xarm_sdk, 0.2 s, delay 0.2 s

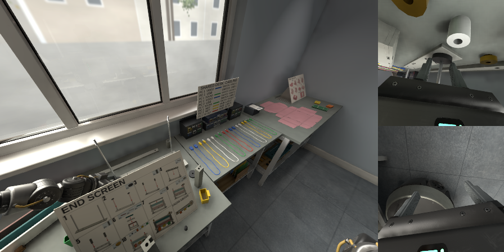R 59 -401 436, 0 0 -100, -71 -71 1, 110. L 583 326 781, 58 -40 -71, 57 82 0, 43. Base. Head -8 36. Camera 137 -13 1422, 81 -12 -58, -14 -99 0
right.set_servo_cartesian([59.3, -401.3, 436.5, 179.7, 0.1, -45.0])
right.set_gripper_position(850)
left.set_servo_cartesian([582.7, 326.0, 781.0, 179.9, 45.1, 145.0])
left.set_gripper_position(332)
base.move(0.0, 0.0, 0.0)
head.move(-8.3, 35.6)

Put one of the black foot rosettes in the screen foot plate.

left.set_servo_cartesian([582.9, 325.9, 780.9, 180.0, 45.2, 145.1])
left.set_gripper_position(448)
